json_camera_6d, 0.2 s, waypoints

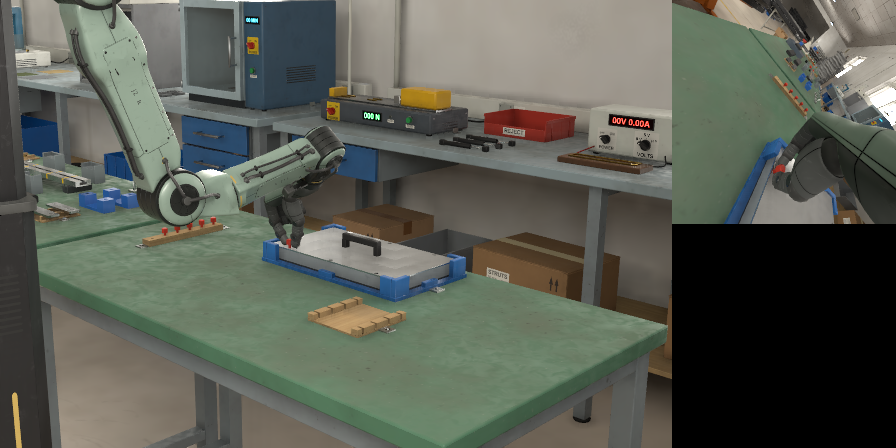R -98 32 2089, 12 89 45, -71 -24 66, 2, tips 19 43 148, 21 73 150, 8 54 76, -13 52 67. Base. Camera 624, 0 -97 -26
{"arm": {"position": [-0.098, 0.032, 2.089], "rotation": [-0.695, 0.396, -0.600, -0.709, -0.238, 0.663], "gripper": 0.002, "thumb": [0.019, 0.043, 0.148], "index": [0.021, 0.073, 0.150], "middle": [0.008, 0.054, 0.076], "ring": [-0.013, 0.052, 0.067]}, "base": [0.000, 0.000, 0.000]}

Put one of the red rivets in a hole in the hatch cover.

{"arm": {"position": [-0.098, 0.034, 2.089], "rotation": [-0.695, 0.395, -0.601, -0.709, -0.239, 0.663], "gripper": 0.003, "thumb": [0.019, 0.041, 0.148], "index": [0.021, 0.073, 0.149], "middle": [0.008, 0.053, 0.076], "ring": [-0.013, 0.052, 0.067]}, "base": [0.000, 0.000, 0.000]}
